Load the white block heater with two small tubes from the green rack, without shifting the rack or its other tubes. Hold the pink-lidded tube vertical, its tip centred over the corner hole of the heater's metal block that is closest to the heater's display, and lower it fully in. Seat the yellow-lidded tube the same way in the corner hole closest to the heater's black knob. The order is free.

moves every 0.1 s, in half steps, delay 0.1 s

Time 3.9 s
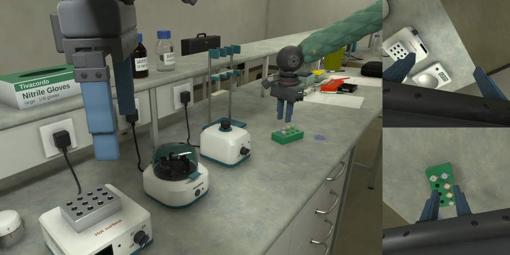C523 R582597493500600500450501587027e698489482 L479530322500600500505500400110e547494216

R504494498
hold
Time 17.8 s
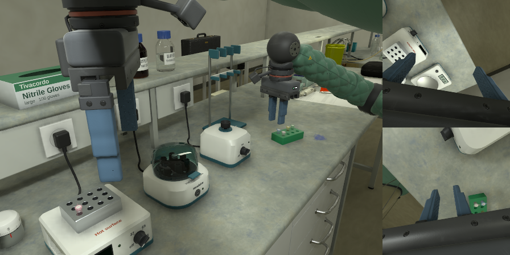C523 R564582455500600499451501587027e667581500 L479536322500600500505500400110e547499215

R549500576e571494492
R553502585e575494490 L503496499
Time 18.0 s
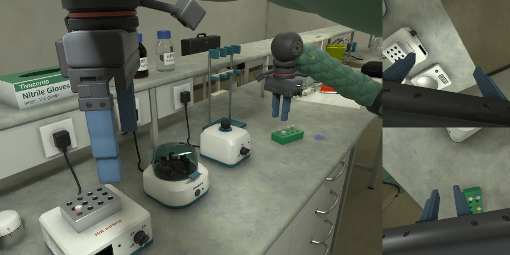C523 R569582463500600499451500587027e675582499 L479536322500600500505500400110e547499215

R557506594e577498487
R560512601e574504483
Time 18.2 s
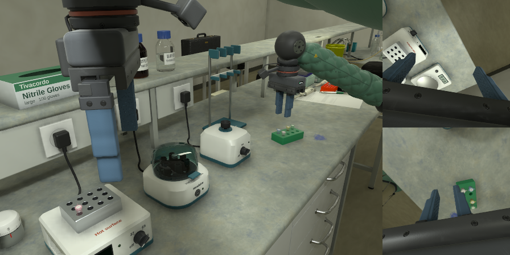C523 R574583472500600499451501587027e683582498 L479536322500600500505500400110e547499215

R556518599e568510481
R553536589
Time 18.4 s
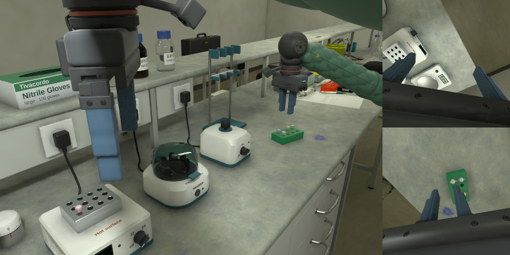C523 R580585483500600499451501587027e692582496 L479536322500600500505500400110e547499216

R543550571
R530554547 L502498497
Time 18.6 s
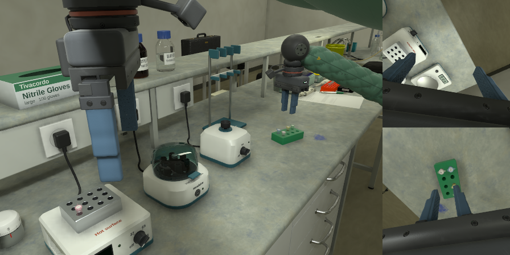C523 R585589492500600499451501587027e699585493 L479536322500600500505500400110e547499216

R514544518
R505526503
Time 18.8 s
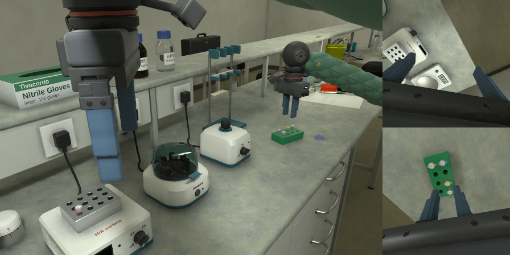C523 R588595496500600499451501587027e704587491 L479536322500600500505500400110e547499216

hold
hold
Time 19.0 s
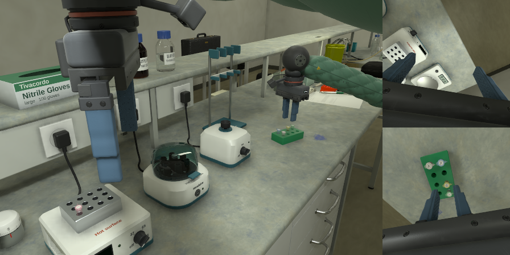C523 R588597496500600500451500587027e705588490 L479536322500600500505500400110e547499216

L504496498
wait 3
R500496496
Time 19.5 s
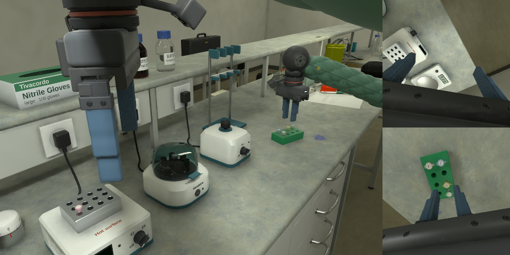C523 R588597496500600500451500587027e705588490 L479536322500600500505500400110e547499216

hold
hold
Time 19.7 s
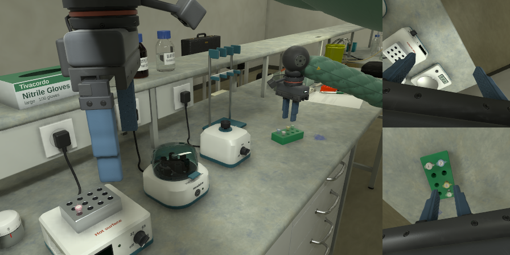C523 R588597496500600500451500587027e705588490 L479536322500600500505500400110e547499216

hold
R503514499
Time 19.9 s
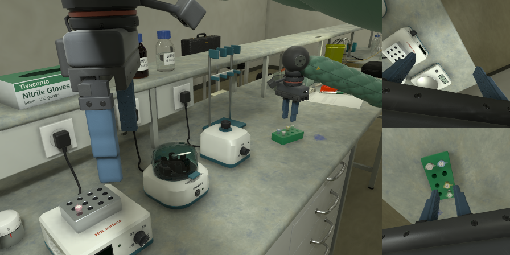C523 R587597496500600500451500587027e705588491 L479536322500600500505500400110e547499216

R504532500
R506538499e503516495
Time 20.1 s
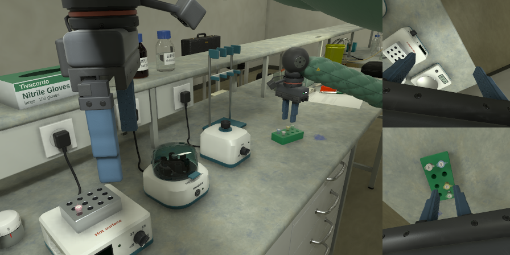C523 R588600496500600500451500587027e705588490 L479536322500600500505500400110e547499216

R506530499e494528494
R501522498e490524496
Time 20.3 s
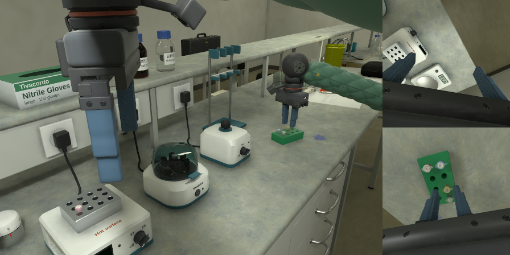C523 R588604496500600500451500587027e707590489 L479536322500600500505500400110e547499216

R501518498
R501508498
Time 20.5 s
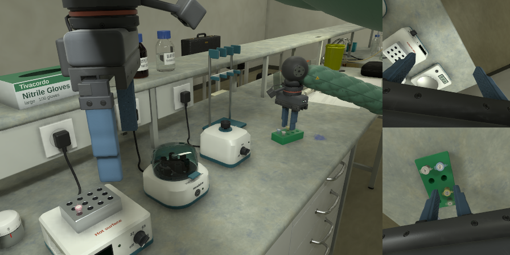C523 R588606496500600500451500587027e706594489 L479536322500600500505500400110e547499216

R504502498
hold
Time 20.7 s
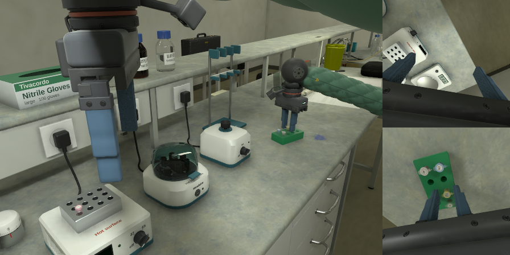C523 R588607496500600500451500587027e707594488 L479536322500600500505500400110e547499216

R504496498500500500485
R501496498
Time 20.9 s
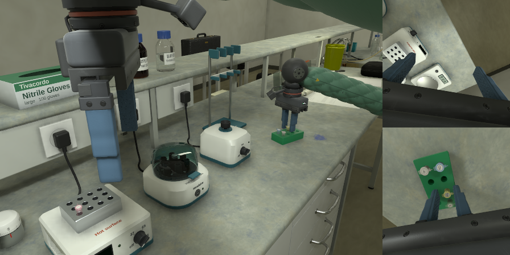C523 R588607496500600500451500587027e707594488 L479536322500600500505500400110e547499216

hold
hold
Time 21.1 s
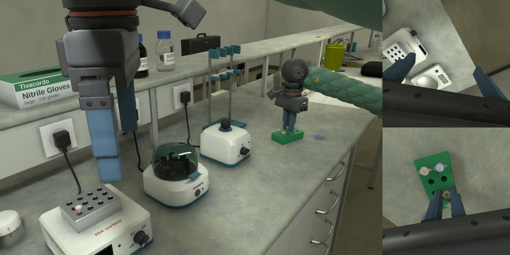C523 R588607496500600500451500587015e707594488 L479536322500600500505500400110e547499216

hold
R503496499500500500496
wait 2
R502496497
R502488497
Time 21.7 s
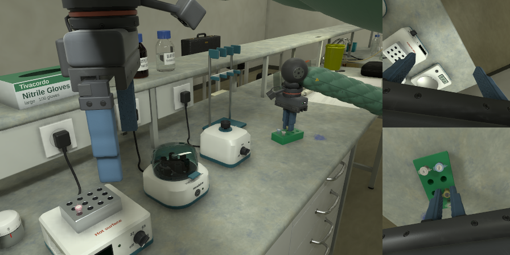C523 R588607496500600500451501587015e707594488 L479536322500600500505500400110e547499216

R502472497
R501456498
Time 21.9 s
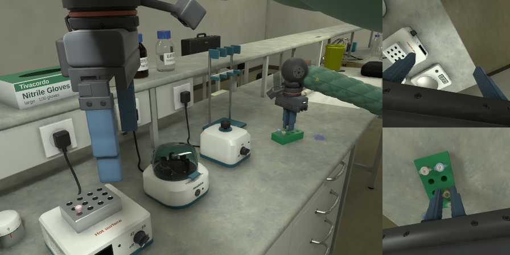C523 R588606496500600500451501587015e707594488 L479536322500600500505500400110e547499216

R501442498
R497426489e469474519
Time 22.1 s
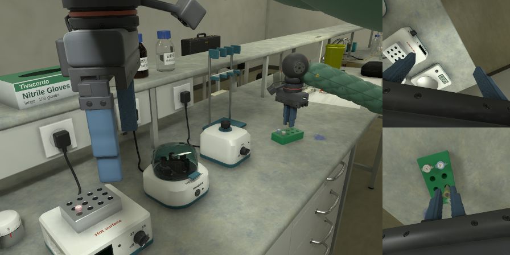C523 R588602496500600500451500587015e705594489 L479536322500600500505500400110e547499216

R489410472e467446527
R475412449e459428531
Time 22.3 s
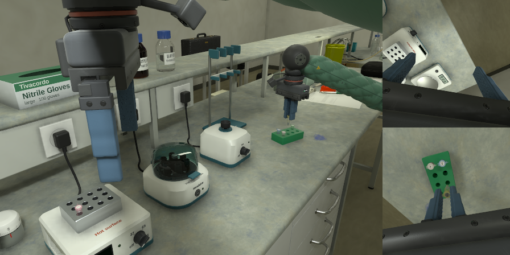C523 R587594495500600500451500587015e703592490 L479536322500600500505500400110e547499216

R462430425e448434531
R454450408e435450528
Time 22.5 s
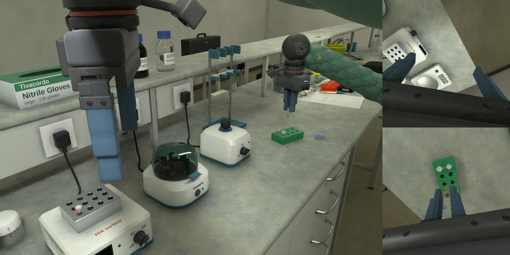C523 R584585489500600500451500587015e700585493 L479536322500600500505500400110e547499215

R449466397e425468526
R445476395e412478523
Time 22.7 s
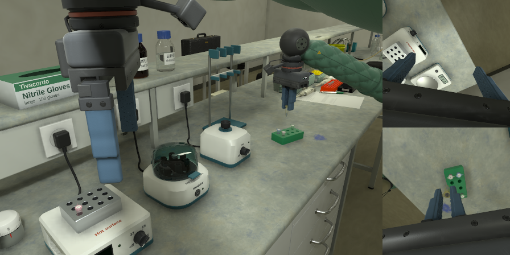C523 R579581479501600500451500587015e694580496 L479536322500600500505500400110e547499215

R447484396
R443486394e410466519
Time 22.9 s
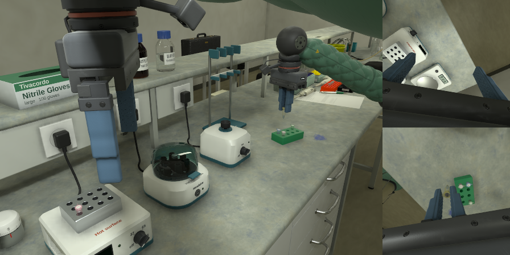C523 R573580469501600500451500587015e686578498 L479536322500600500505500400110e547499216

R442488396e403456515
R439486398e400448513
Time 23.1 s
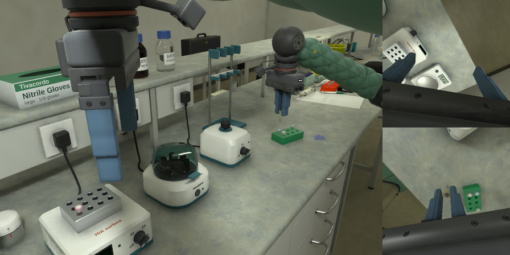C523 R567579458501600500451500587015e677575500 L479536322500600500505500400110e547499216

R436488399e399440510
R433488404e394428504
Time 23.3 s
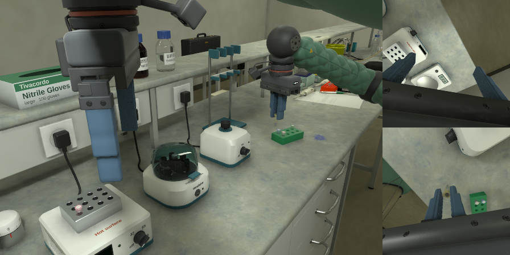C523 R560578448501600500451500587015e667570501 L479536322500600500505500400110e547499215

R430488404
R426488407
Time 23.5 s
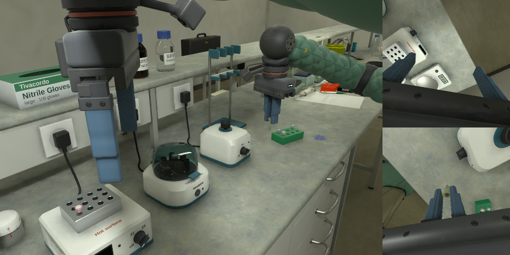C523 R553577439501600500451500587015e657563502 L479536322500600500505500400110e547499215

R424486410
R421486415e394398477
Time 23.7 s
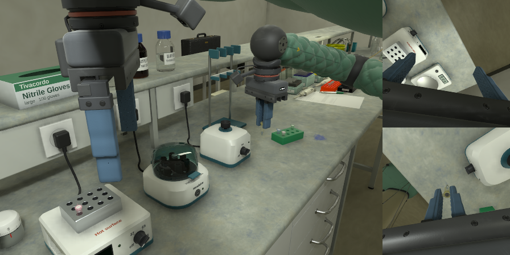C523 R545576429501600500451500587015e646554502 L479536322500600500505500400110e547499216

R416488415e392388468
R413484417
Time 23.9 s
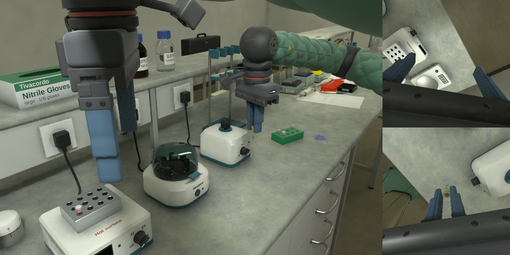C523 R537575421501600500451501587015e636545500 L479536322500600500505500400110e547499216

R410486418
R410488425
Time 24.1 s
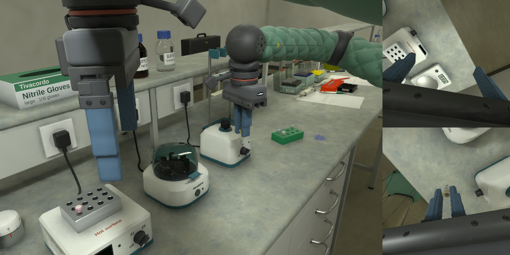C523 R528574413501600500451500587015e625533496 L479536322500600500505500400110e547499215

R406488427e390428438
R407488430
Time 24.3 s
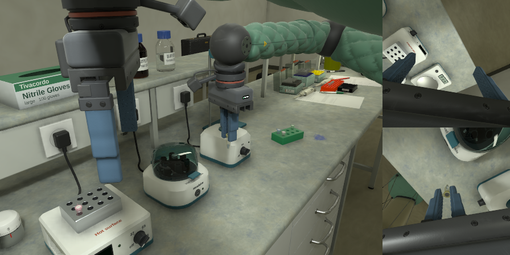C523 R518573405501600500451501587015e615524491 L479536322500600500505500400110e547499215

R406488432e398428425
R402486434e401426417
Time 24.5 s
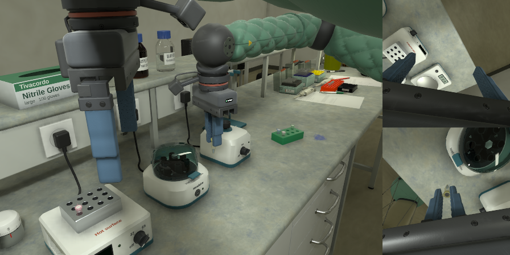C523 R508572398501600500451501587015e605518485 L479536322500600500505500400110e547499216

R402486439e404442416
R398486441e401466417
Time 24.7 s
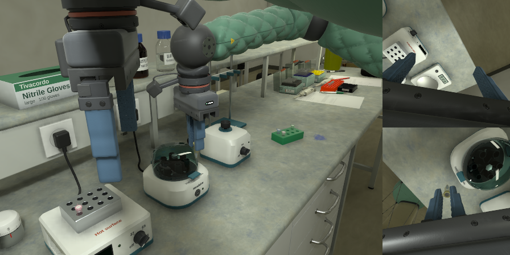C523 R498571392501600500451501587015e596509477 L479536322500600500505500400110e547499216

R397486443e402478415
R399490446e406488416
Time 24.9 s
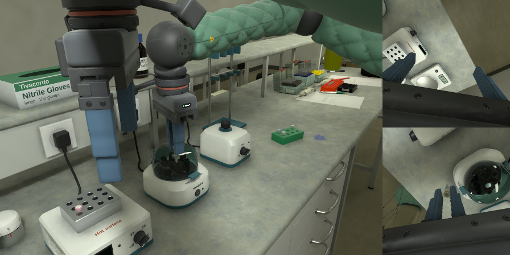C523 R487570386501600500451501587015e587505468 L479536322500600500505500400110e547499215

R396490447e405494410
R398496448e408502410
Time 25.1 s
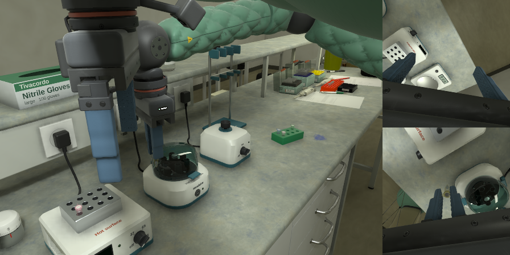C523 R477570380501600500451501587015e578503461 L479536322500600500505500400110e547499216

R401504450e412510410
R423516461e426518426
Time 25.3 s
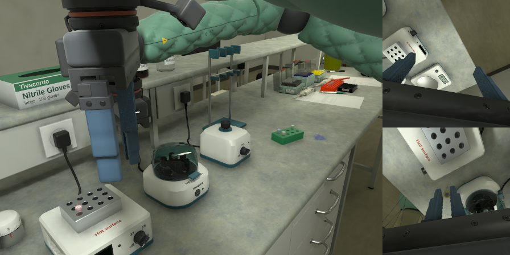C523 R466570375501600500451501587015e570502452 L479536322500600500505500400110e547499216

R449524475e443524448
R476522490
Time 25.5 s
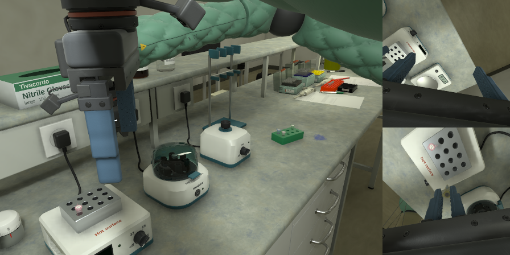C523 R458572371501600500451501587015e563502445 L479536322500600500505500400110e547499216

R494510499
hold
